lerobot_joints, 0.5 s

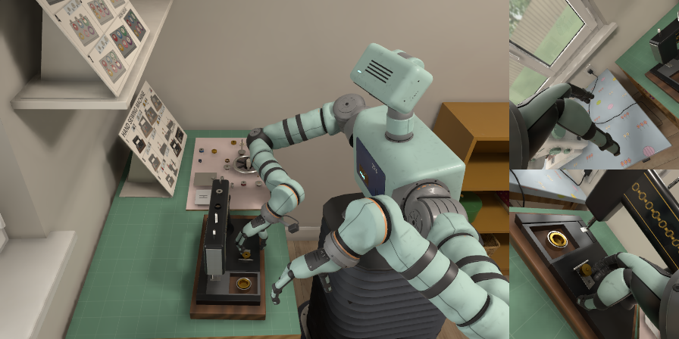R joints 72 32 -74 119 69 -120 136, 435 -4 71, 0 0 -100, 100 3 0, 43, tips 13 13 105, 20 71 106, 6 66 105. L joints 15 93 31 125 122 -107 74, 414 363 343, 0 0 -100, -100 0 0, 81, tips 13 10 103, 18 -89 104, 3 -90 105. Torso joints 188. Base. Camera 604 809 966, -16 -79 -59, -98 18 3
{"right_j1.pos": 71.8, "right_j2.pos": 31.5, "right_j3.pos": -73.9, "right_j4.pos": 119.2, "right_j5.pos": 69.1, "right_j6.pos": -120.1, "right_j7.pos": 135.5, "right_grip.pos": 53, "right_thumb_x.pos": 13.0, "right_thumb_y.pos": 13.2, "right_thumb_z.pos": 104.6, "right_index_x.pos": 20.3, "right_index_y.pos": 71.3, "right_index_z.pos": 105.5, "right_middle_x.pos": 5.7, "right_middle_y.pos": 65.6, "right_middle_z.pos": 105.1, "left_j1.pos": 14.6, "left_j2.pos": 93.2, "left_j3.pos": 31.4, "left_j4.pos": 125.4, "left_j5.pos": 122.2, "left_j6.pos": -106.7, "left_j7.pos": 74.5, "left_grip.pos": 100, "left_thumb_x.pos": 12.7, "left_thumb_y.pos": 10.3, "left_thumb_z.pos": 103.3, "left_index_x.pos": 17.8, "left_index_y.pos": -89.0, "left_index_z.pos": 104.3, "left_middle_x.pos": 3.4, "left_middle_y.pos": -89.5, "left_middle_z.pos": 105.2, "t1.pos": 188.4, "forward.pos": 0.0, "left.pos": 0.0, "turn_left.pos": 0.0}

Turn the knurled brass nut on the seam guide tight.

{"right_j1.pos": 72.1, "right_j2.pos": 28.8, "right_j3.pos": -75.0, "right_j4.pos": 119.9, "right_j5.pos": 71.4, "right_j6.pos": -124.5, "right_j7.pos": 140.1, "right_grip.pos": 46, "right_thumb_x.pos": 13.0, "right_thumb_y.pos": 13.2, "right_thumb_z.pos": 104.6, "right_index_x.pos": 19.1, "right_index_y.pos": 59.1, "right_index_z.pos": 104.2, "right_middle_x.pos": 4.9, "right_middle_y.pos": 65.2, "right_middle_z.pos": 105.3, "left_j1.pos": 14.5, "left_j2.pos": 92.9, "left_j3.pos": 31.4, "left_j4.pos": 125.3, "left_j5.pos": 122.1, "left_j6.pos": -106.8, "left_j7.pos": 74.3, "left_grip.pos": 100, "left_thumb_x.pos": 12.7, "left_thumb_y.pos": 10.3, "left_thumb_z.pos": 103.3, "left_index_x.pos": 17.8, "left_index_y.pos": -89.0, "left_index_z.pos": 104.3, "left_middle_x.pos": 3.4, "left_middle_y.pos": -89.5, "left_middle_z.pos": 105.2, "t1.pos": 188.4, "forward.pos": -0.2, "left.pos": 0.0, "turn_left.pos": 0.0}
